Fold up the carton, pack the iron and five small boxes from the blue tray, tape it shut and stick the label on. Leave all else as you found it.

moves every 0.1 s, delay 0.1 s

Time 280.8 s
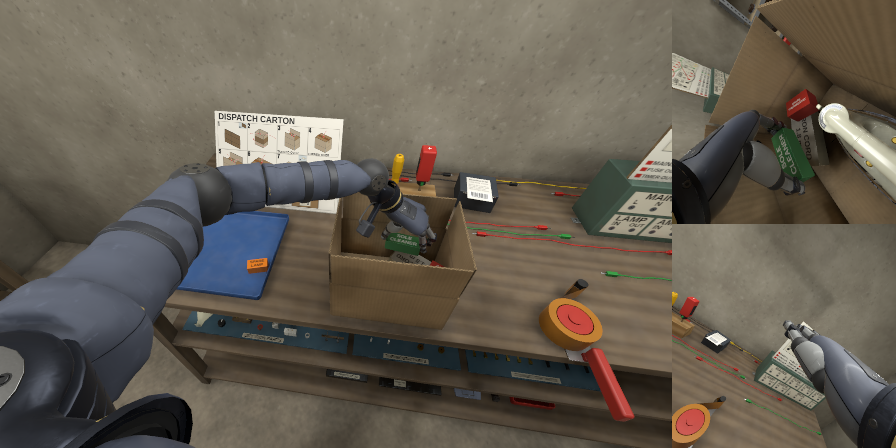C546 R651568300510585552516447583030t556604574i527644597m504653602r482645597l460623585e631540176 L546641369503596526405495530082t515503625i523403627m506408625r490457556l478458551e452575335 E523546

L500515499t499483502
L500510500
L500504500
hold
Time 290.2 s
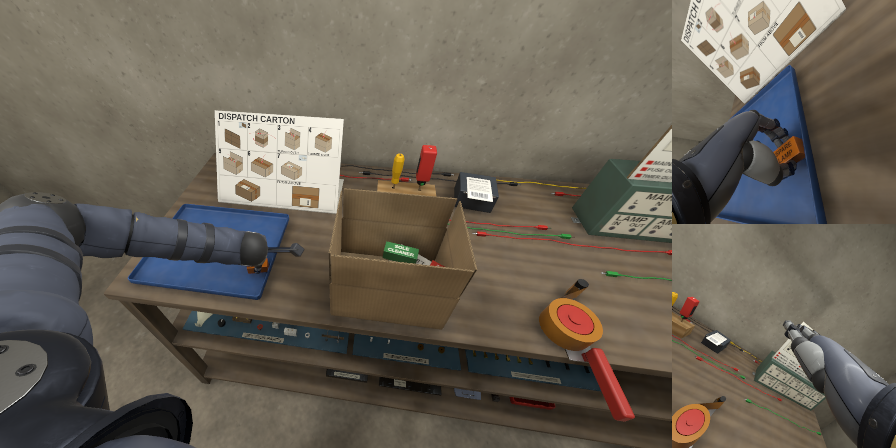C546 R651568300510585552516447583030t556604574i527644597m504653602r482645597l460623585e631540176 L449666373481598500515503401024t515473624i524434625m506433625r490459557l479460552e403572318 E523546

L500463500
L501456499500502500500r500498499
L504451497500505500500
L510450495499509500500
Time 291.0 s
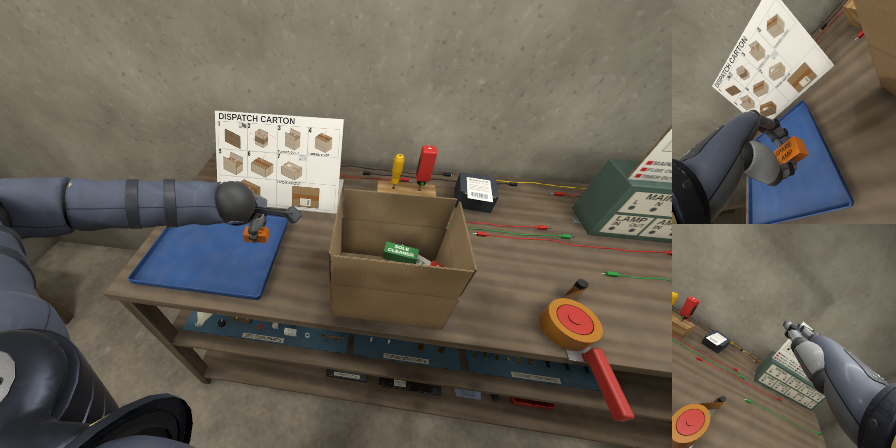C546 R651568300510585552516447583030t556604574i527644597m504653602r482645597l460623585e631540176 L457629370481598504492503400024t515473624i524434625m506433625r490457556l478459551e393560311 E523546

L527454488499524499500
L526454488499523500500
L526453489500523500500
L528454489500524500500
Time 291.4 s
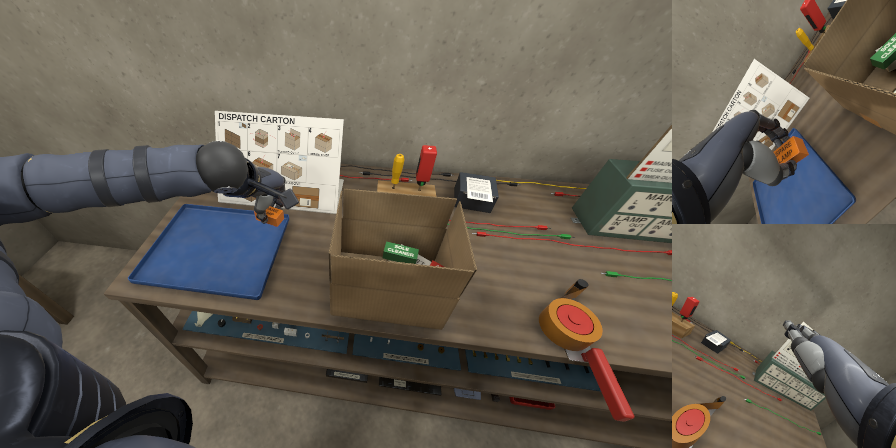C546 R651568300510585552516447583030t556604574i527644597m504653602r482645597l460623585e631540176 L469608365483598511458503409024t515473624i524434625m506433625r490457556l478459551e391555309 E523546

L530456489499524500500
L534460490499524500500e511486512
L540466491500525500500
L547476493500524500500
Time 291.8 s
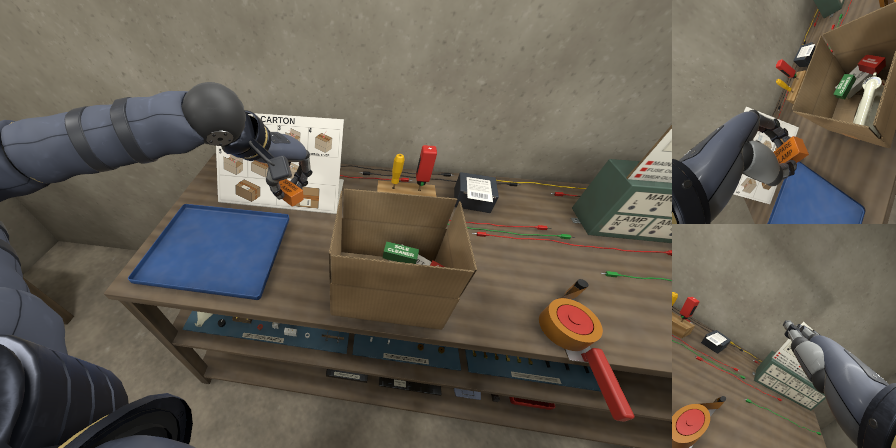C546 R651568300510585552516447583030t556604574i527644597m504653602r482645597l460623585e631540176 L483589360488598516428502431024t515473624i524434625m506433625r490457556l478459551e394550312 E523546

L552486495500523499500
L553496498500523499500
L554503501500523500500e538495525
L553509504500523500500e542500524
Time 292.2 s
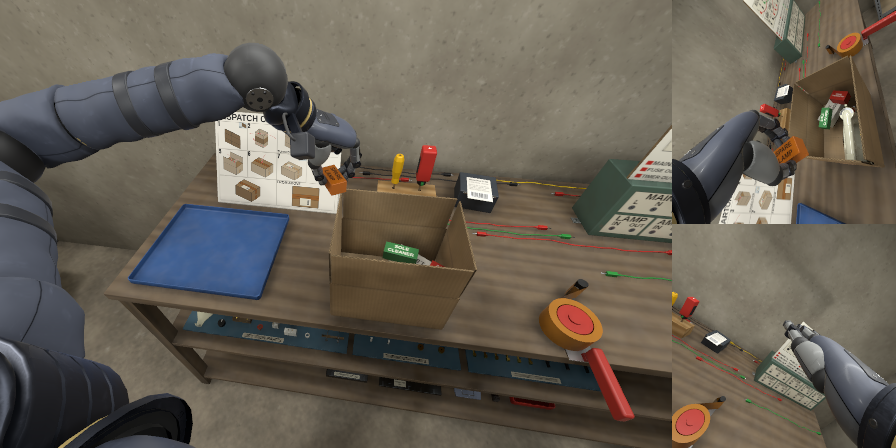C546 R651568300510585552516447583030t556604574i527644597m504653602r482645597l460623585e631540176 L505582358495598519408503462024t515473624i524434625m506433625r490457556l478459551e408546323 E523546

L551515507500523499500e541507521
L548521511500523499500
L545525515500523500500
L543529517500523500500
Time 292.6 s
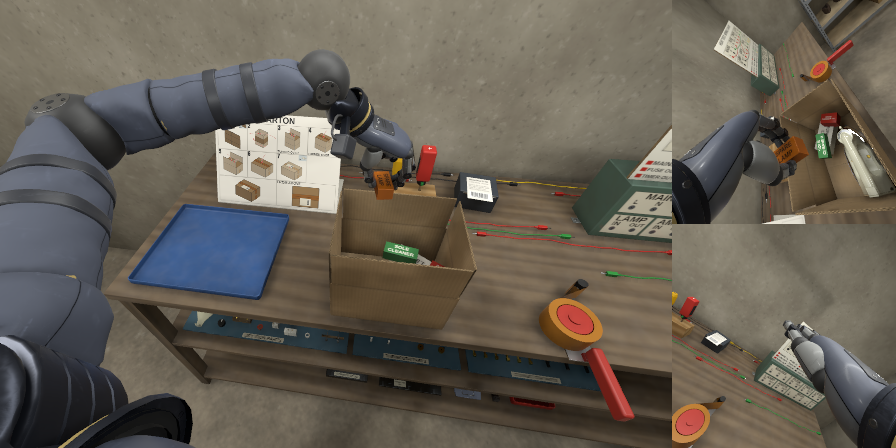C546 R651568300510585552516447583030t556604574i527644597m504653602r482645597l460623585e631540176 L531589362502598519400502501024t515473624i524434625m506433625r490457556l478459551e433550335 E523546

L543530518500523499500
L532523514501517499500
L514511506501508500500
hold
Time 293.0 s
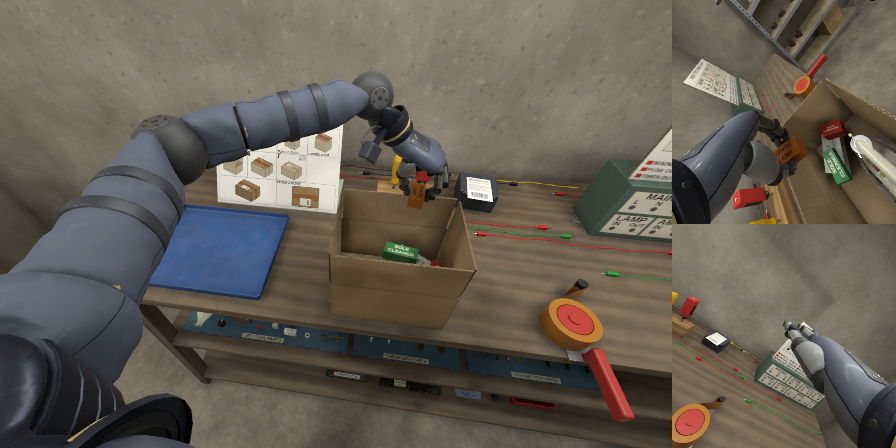C546 R651568300510585552516447583030t556604574i527644597m504653602r482645597l460623585e631540176 L546599368508598517404503529024t515473624i524434625m506433625r490457556l478459551e448557337 E523546

hold
L498500500
L500512501
L502532501500501499500
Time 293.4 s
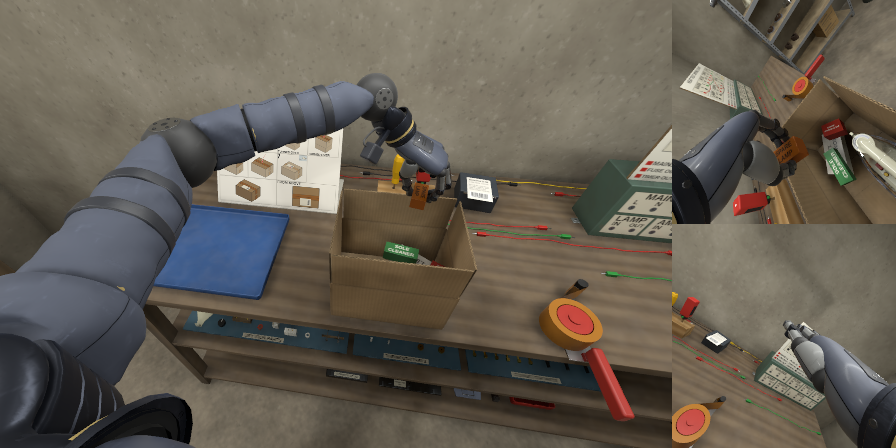C546 R651568300510585552516447583030t556604574i527644597m504653602r482645597l460623585e632540177 L547600368508598518405503530024t515473624i524434625m506433625r490457556l478459551e450557338 E523546

L501546500e501520499
L500550500
L499550500
L499551500
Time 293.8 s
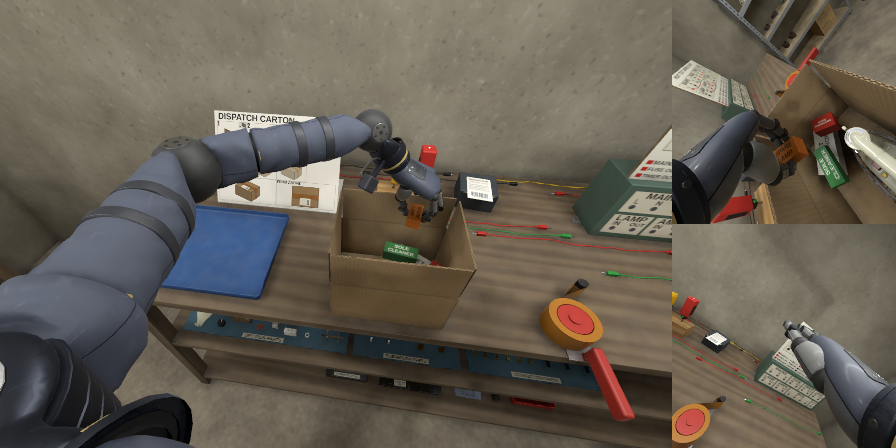C546 R651568300510585552516447583030t556604574i527644597m504653602r482645597l460623585e631540176 L547617368509598517405503531024t515473624i524434625m506433625r490457556l478459551e450566337 E523546

L500544500
L500533500
L500523500
L500517499e503506498
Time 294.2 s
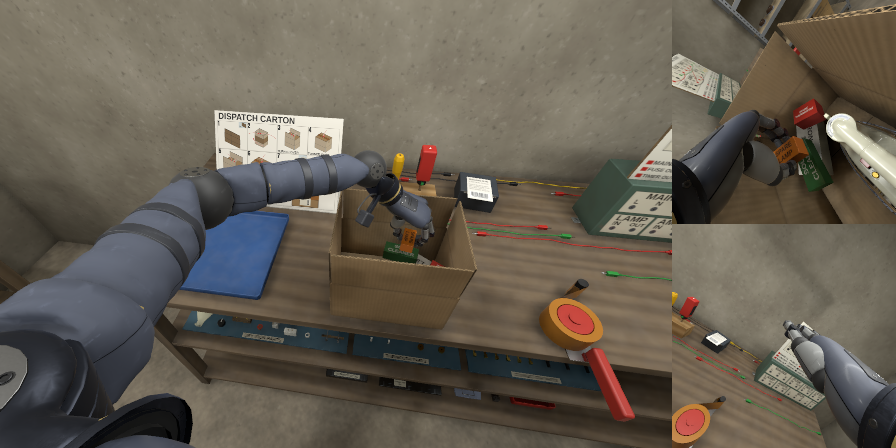C546 R651568300510585552516447583030t556604574i527644597m504653602r482645597l460623585e631540176 L547636368509598517405503531024t515473624i524434625m506433625r490457556l478459551e452576335 E523546

L500511499
L500504500
hold
hold
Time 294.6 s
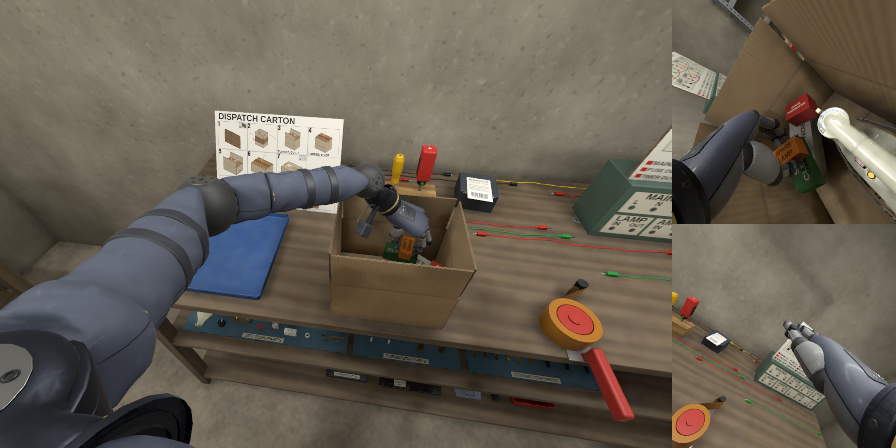C546 R651568300510585552516447583030t556604574i527644597m504653602r482645597l460623585e631540176 L547642368509598518405503531024t515473624i524434625m506433625r490457556l478459551e453579334 E523546

Lt501490498i499505499m500505499
Lt501500500i500501500m500501500
Lt500501500i500498500m500499500
Lt500502500i500497500m500497500
Lt500503500i500496500m500496500
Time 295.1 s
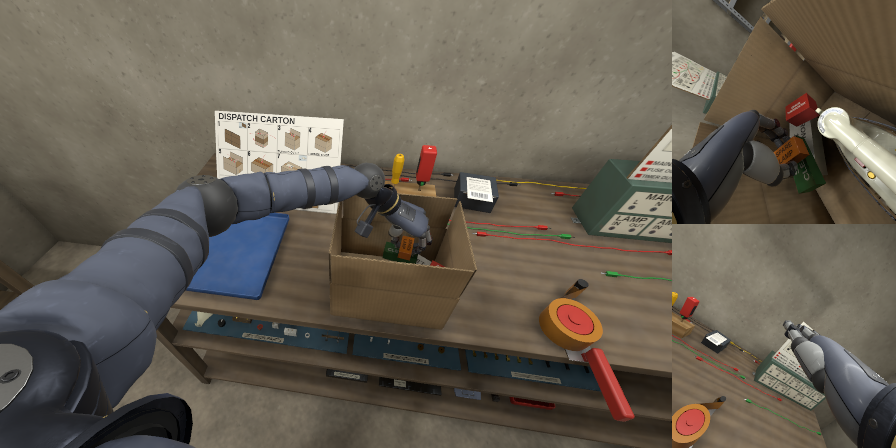C546 R651568300510585552516447583030t556604574i527644597m504653602r482645597l460623585e631540176 L547642368509598518405503531027t515475625i524433625m507432625r490457556l478459551e453578334 E523546

Lt500506500i500494500m500493500r500501502l500501502
Lm500495500r500504503l500501504
Lr500501505l500501503
Lr500501503l501501505
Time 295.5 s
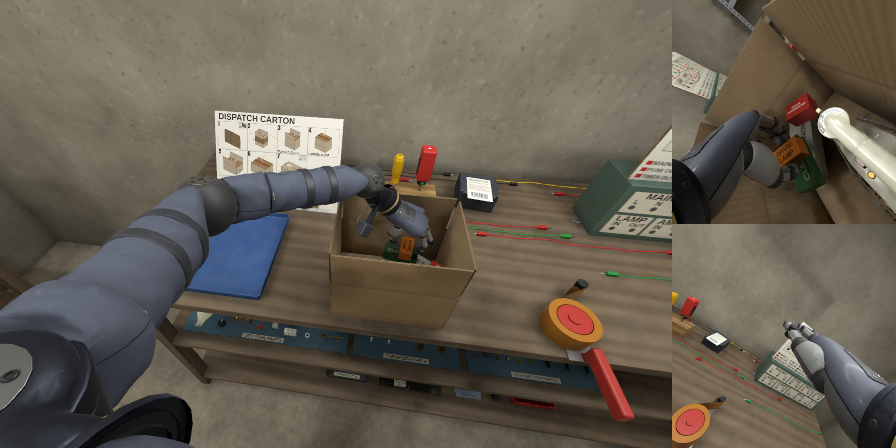C546 R651568300510585552516447583030t556604574i527644597m504653602r482645597l460623585e631540176 L547642368509598518405503531039t515480625i524427625m507426625r490458558l478460553e453578334 E523546

Lr500499505
Lr500501505l501501504
Ll500500502
Lr500500502
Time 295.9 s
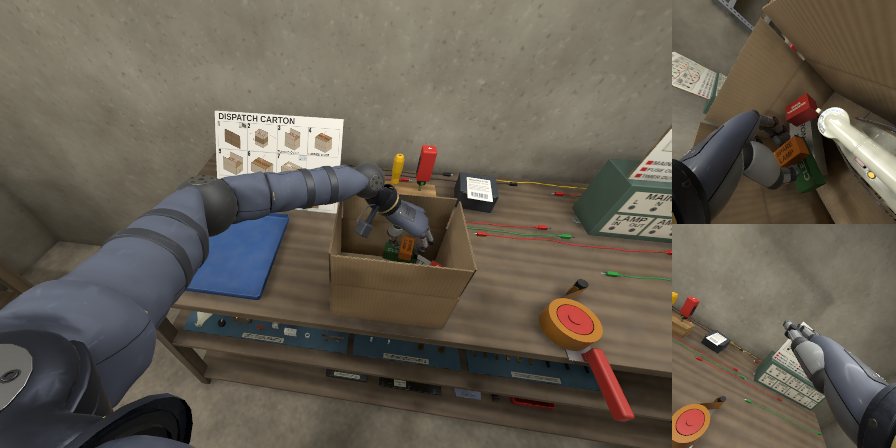C546 R651568300510585552516447583030t556604574i527644597m504653602r482645597l460623585e631540176 L547642368509598518405503531041t515481624i524426625m507425625r490459563l479461558e453578334 E523546

Lr500500501l500500501
L500493500r500500501
L500481500
L500468500
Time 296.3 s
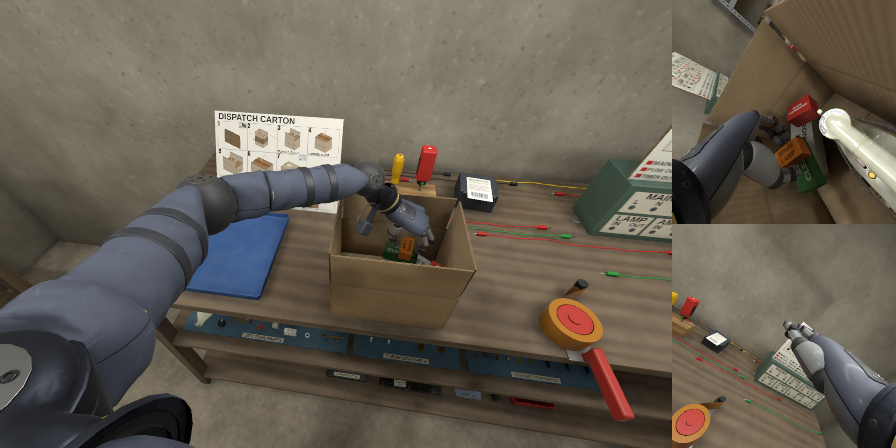C546 R651568300510585552516447583030t556604574i527644597m504653602r482645597l460623585e631540176 L547640368509598518405503531041t515481625i524426625m507425625r490460566l478461560e453578334 E523546

L500457500
L499450500e495472506
L499448500
L500448500
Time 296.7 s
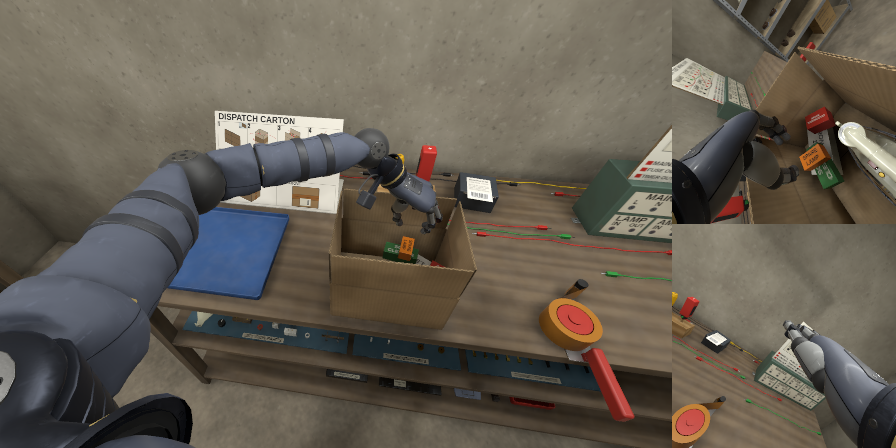C546 R651568300510585552516447583030t556604574i527644597m504653602r482645597l460623585e631540176 L547620368509598518405503531041t515481625i524426625m507425625r490460566l478461560e450569337 E523546

L500448500
L500459500
L500481500
hold
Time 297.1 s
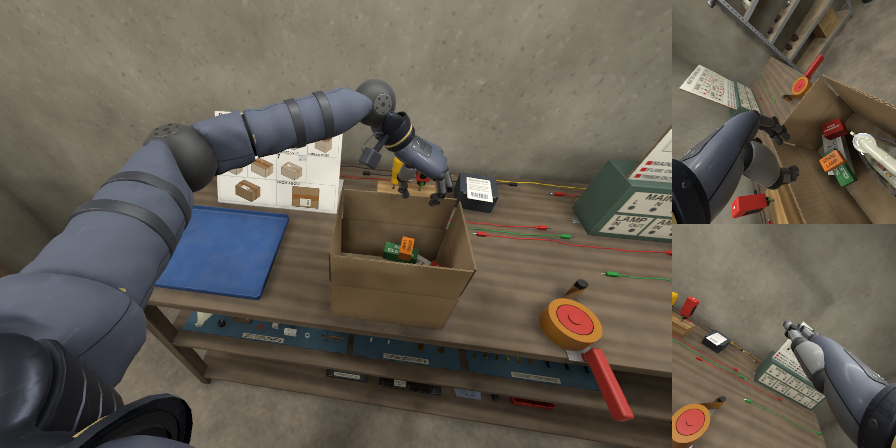C546 R651568300510585552516447583030t556604574i527644597m504653602r482645597l460623585e631540176 L547601368509598518405503531041t515481625i524426625m507425625r490460566l478461560e449559338 E523546

hold
hold
hold
L491514490e487503499
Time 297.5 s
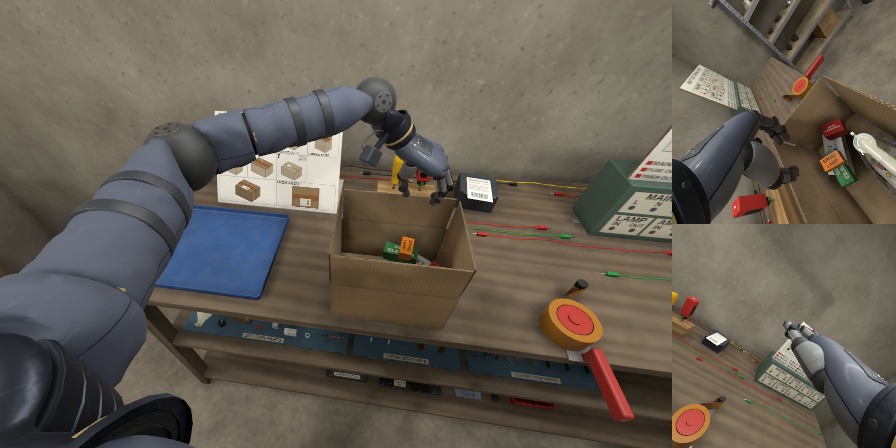C546 R651568300510585552516447583030t556604574i527644597m504653602r482645597l460623585e631540176 L547601368509598518405503531041t515481625i524426625m507425625r490460566l478461560e450559338 E523546

L482529481e474509497
L478534478e473513496
L479531477
L485521471
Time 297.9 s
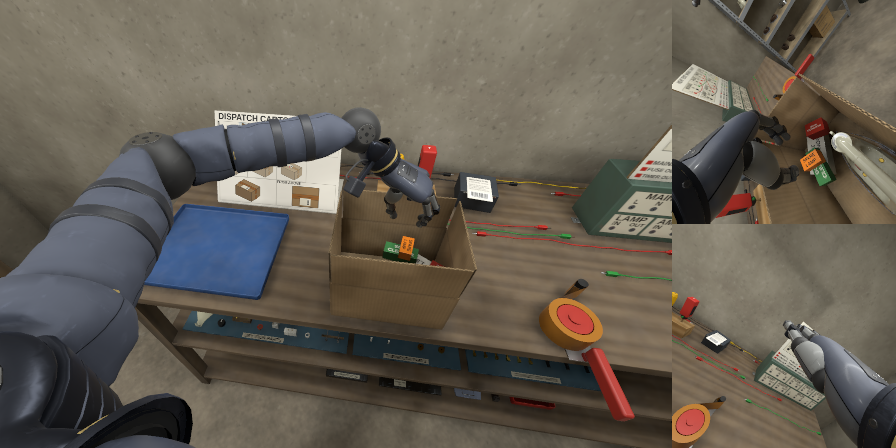C546 R651568300510585552516447583030t556604574i527644597m504653602r482645597l460623585e631540176 L540612361509598518405503531041t515481625i524426625m507425625r490460566l478461560e441562337 E523546

L490511463
L493505460
L495502460e488496497
L495502460e492495498
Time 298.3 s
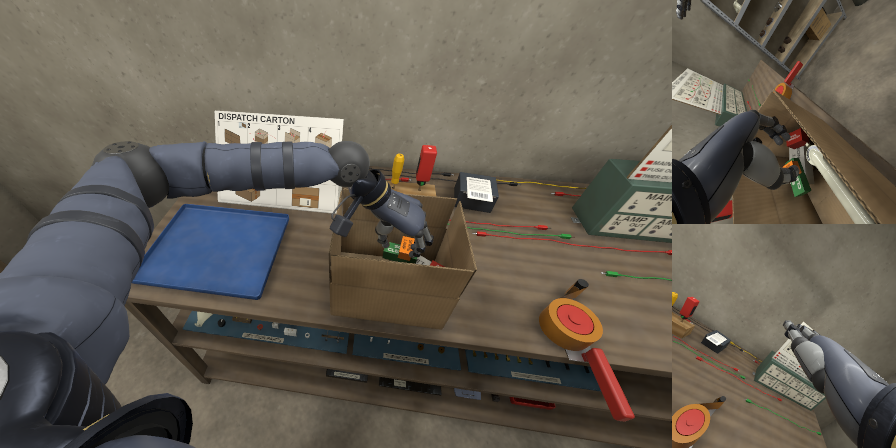C546 R651568300510585552516447583030t556604574i527644597m504653602r482645597l460623585e631540176 L535618342509598518405503531041t515481625i524426625m507425625r490460566l478461560e431564334 E523546

L495501463
L497501476
L499500493i501499500
L502500514
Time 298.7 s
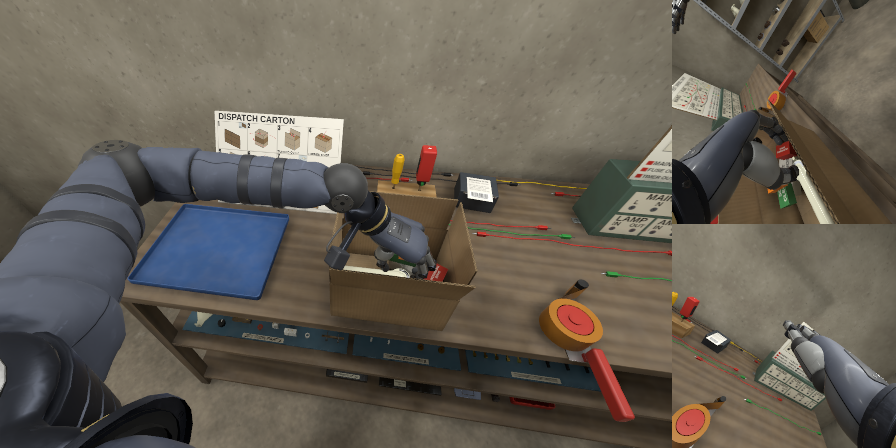C546 R651568300510585552516447583030t556604574i527644597m504653602r482645597l460623585e631540176 L534618332509598518405503531040t515481625i523427625m507425625r490460566l478461560e429563333 E523546

L504500532
L505500540500501501500
L506500542
L506500542
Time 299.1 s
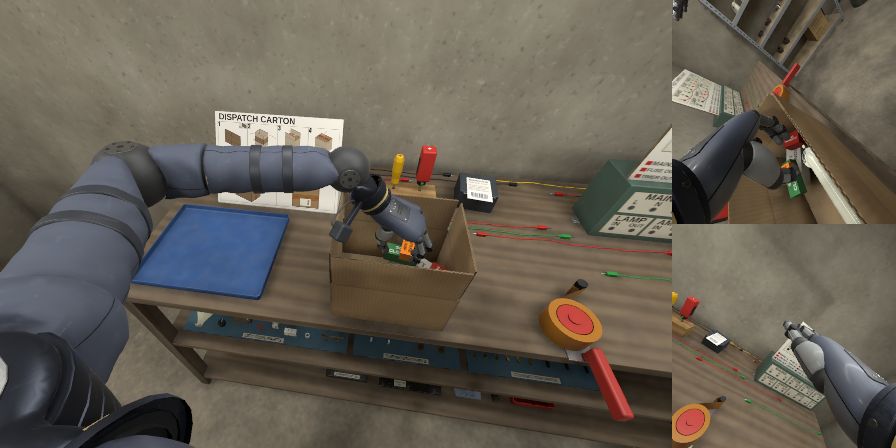C546 R651568300510585552516447583030t556604574i527644597m504653602r482645597l460623585e631540176 L536618346509598517405503531041t515481625i524425625m507425625r490460566l478461560e432564334 E523546

L505500541e516500504
L505499541
L505498541
L505500541
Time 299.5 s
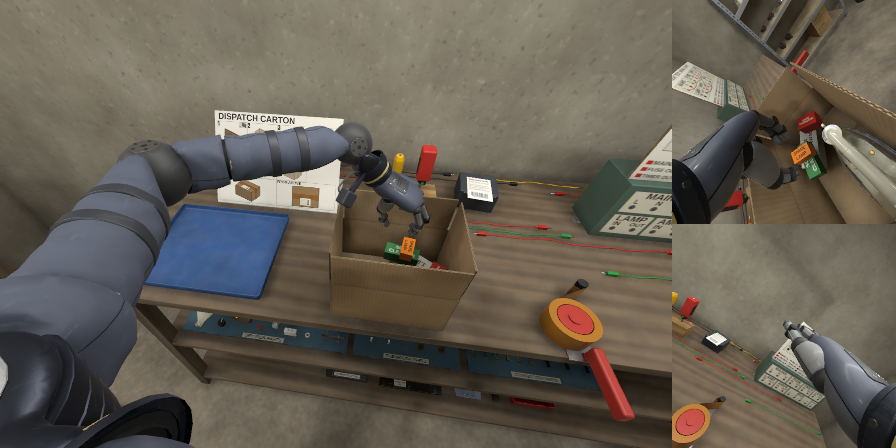C546 R651568300510585552516447583030t556604574i527644597m504653602r482645597l460623585e631540176 L538617365509598517405503532041t515481625i524425625m507425625r490460566l478461560e439565336 E523546

L506500541
L506500541
L505500537
L503500522
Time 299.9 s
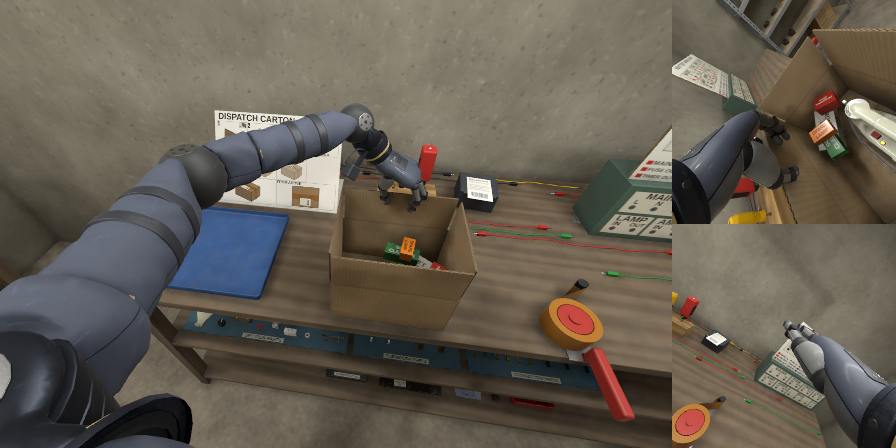C546 R651568300510585552516447583030t556604574i527644597m504653602r482645597l460623585e631540176 L541617382509598517405503532041t517481625i524425625m507425625r490460566l478461560e451567337 E523546

L500499506t496500500
L497495488m499500500e482494500
L496491472t494501500e472492501
L501481464e474488500
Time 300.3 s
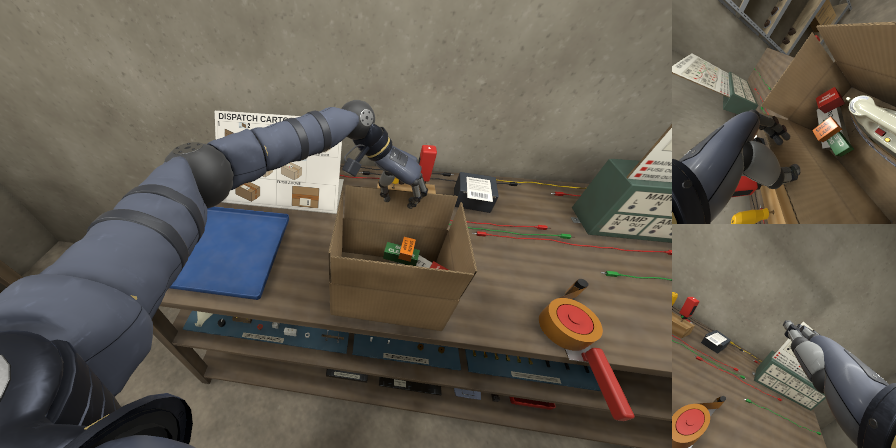C546 R651568300510585552516447583030t556604574i527644597m504653602r482645597l460623585e631540176 L541616382508598518405503532040t517481625i524425625m506425625r490460566l478461560e453566337 E523546

L507472462t499501500e484482501
L511467463t501500500
L512468467
L508480480
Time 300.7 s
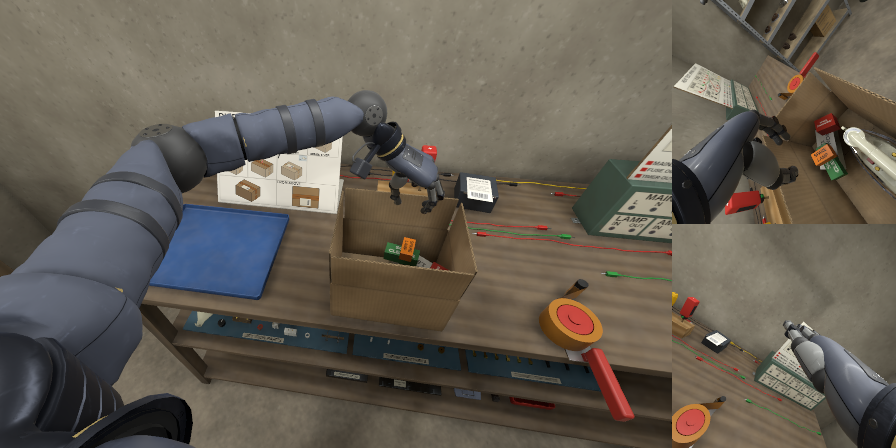C546 R651568300510585552516447583030t556604574i527644597m504653602r482645597l460623585e631540177 L544604366509598518405502531041t514482625i524425625m506425625r490460566l478461560e446559338 E523546

hold
L500500500
hold
Lt501500500
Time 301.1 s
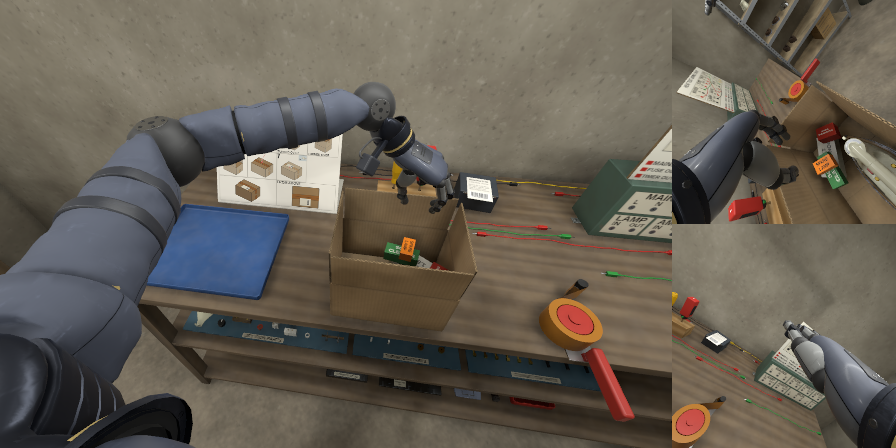C546 R651568300510585552516447583030t556604574i527644597m504653602r482645597l460623585e631540176 L546601362509598518405503531041t514481625i524425625m506425625r490460566l478461560e446557337 E523546

Lt516494500i501489500m500495501r500500501
Lt542473492i502467496m500479503r500500517l500501506
Lt552451477i502444482m500446495r496473548l496492530
Lt536437461i501449476m499440486r493422546l487457544
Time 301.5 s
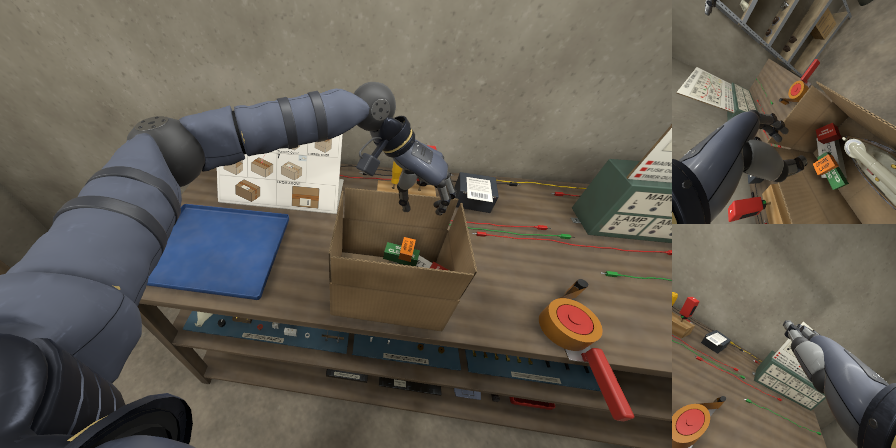C546 R651568300510585552516447583030t556604574i527644597m504653602r482645597l460623585e631540176 L546601362509598518405503531045t544468623i525403624m506411628r490461576l479462564e445557338 E523546

Lt504439455i501465476m498452480r492402516l480422522
Lt487459469r496423485l484430499
Lt490482485i501493493m499490491l493459483
Lt494494496m500492492r500489490l500486488
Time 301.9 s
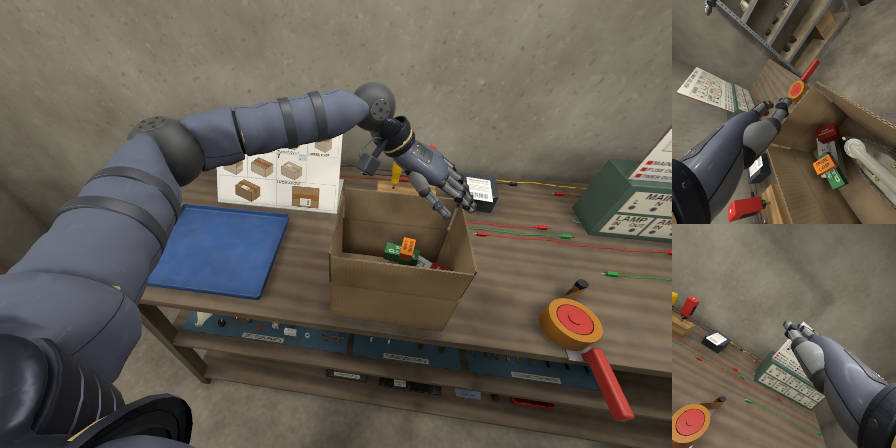C546 R651568300510585552516447583030t556604574i527644597m504653602r482645597l460623585e631540176 L546601362509598518405503532029t560399575i527357598m504353609r482359602l459384592e446557338 E523546

Lt495497500r500496495l501493493
Rt510492504i499495505m500498502
Rt523467521i497485515m500487511r501494506l501499502 Lt496499502r500499499
Rt514438538i495476520m500470519r502487512l504494507 Lt499500501m500500499
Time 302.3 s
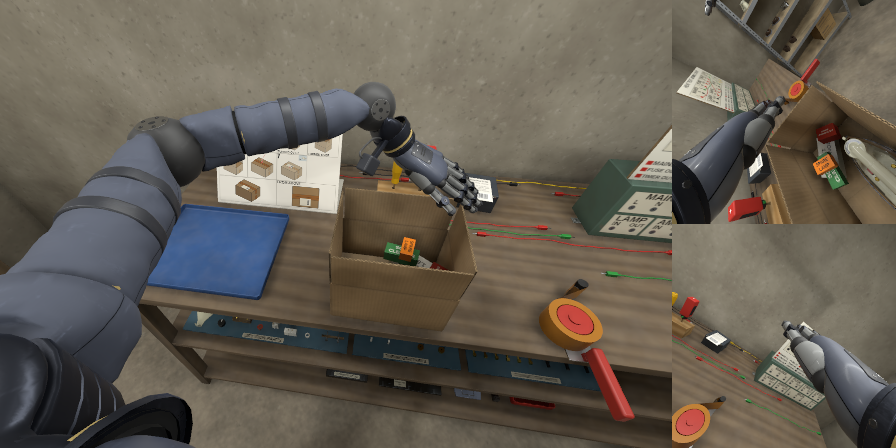C546 R651568300510585552516447583032t561600577i527641600m504652603r482645598l460623585e631540176 L546601362509598518405503532030t556396574i527356597m504347603r482356597l460377585e446557337 E523546

Rt480414546i495469521m500467518r504476519l508488512
Rt441414531m500468512r504474516l509486513 Lt498499499
Rt445443513i499486507m500481505r503482510l507491508 Lt499499499
Rt466470499m500489502r501486505 Lt501500499
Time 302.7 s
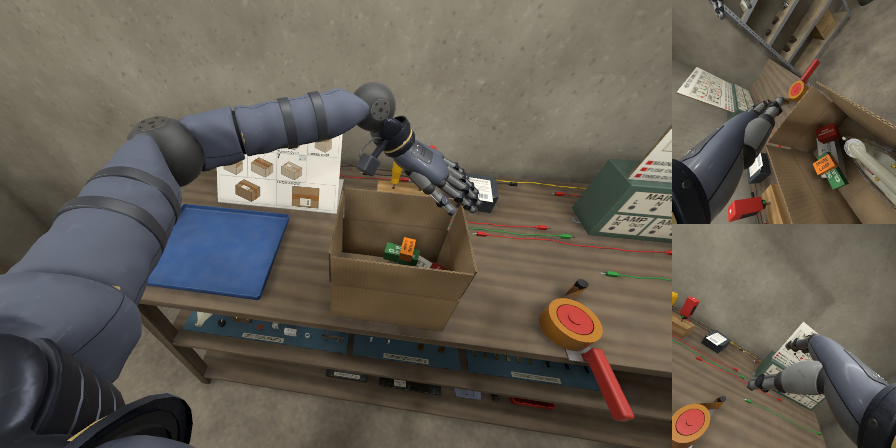C546 R651568300510585552516447583090t538506626i521609623m504613624r487618618l469610598e631540176 L546601362509598518405503532029t555396575i527356597m504347602r482355598l460377585e446557337 E523546

Rt487489497r500491503l502495503 Lt501500500
R497501502499499500500r500494502 L495499500499500500500
R480508513496491498500 L475497501492499500500
R462516524493483496500 L453496501484497500500
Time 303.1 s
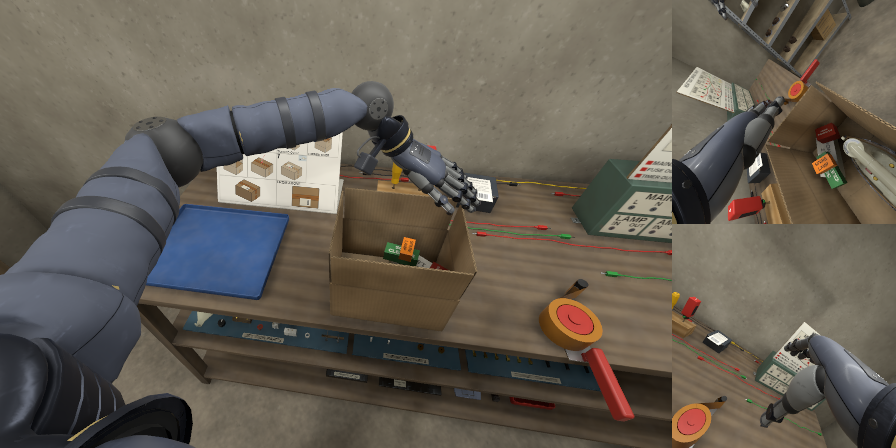C545 R647570303508586550511449586096t515488623i521606624m504606625r487607622l472601604e633546179 L541600362508599513405504531029t556396574i527356597m504347602r482355598l460377585e442558337 E523546

R454520530492479496500e515576545 L443497502481496501500t501500500e462505491
R453519531492479496500 L442497502481497502500e464503490
R453518531491479495500 L443495500483496503500e467500490
R453519529491479495500 L443494499486496505500e466497487
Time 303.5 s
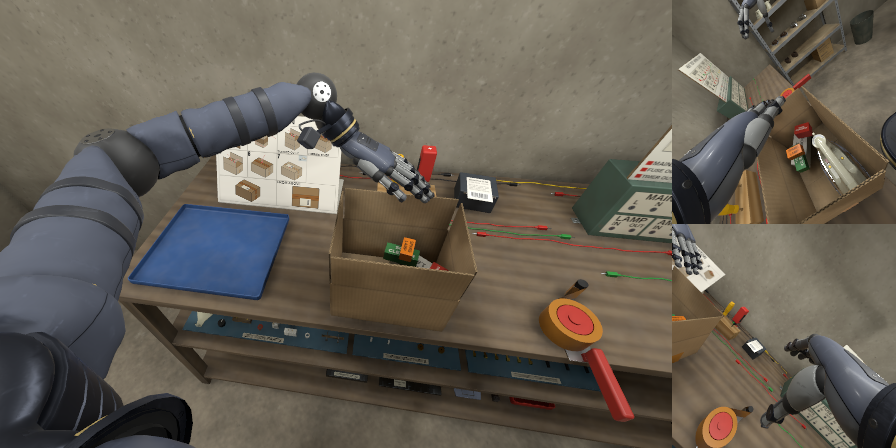C546 R630578314501591541483459590096t515488623i521606624m504606625r487607622l473601604e637569194 L519599361507599489403509524030t557396574i527356597m504347602r482355598l460377585e429559334 E523546

R453519529492478496500 L443492498491496508500t498499500e467493486
R453519529492479496500 L444492497497495511500e468489485
R453519530491479496500 L445492497502495514500
R454518530492479496500 L446492496506495516500t500501500
